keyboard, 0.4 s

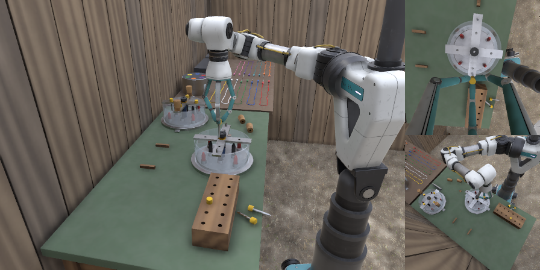R 47 417 936, 1 100 -1, 80 -1 -60, 12, tips 0 -12 198, 11 7 199, -11 6 199. Base. Camera 625, -1 45 89, 100 2 0

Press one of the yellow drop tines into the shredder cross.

> f9 w2 x12
